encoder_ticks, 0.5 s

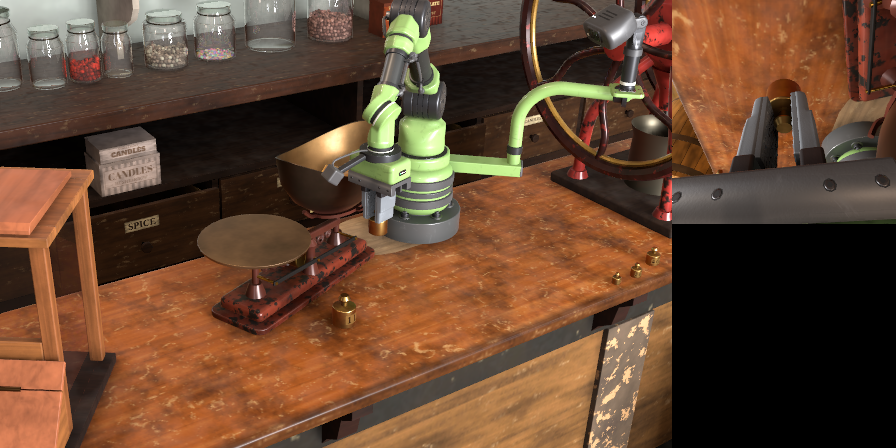R joints 9 34 98 -15 57 9, 327 -50 184, 0 1 -100, -55 -84 0, 15. Camera 1767 87 890, -88 -13 -45, -15 99 2
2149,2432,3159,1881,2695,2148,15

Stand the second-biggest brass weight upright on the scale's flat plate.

2331,2557,2740,1749,3056,2066,0
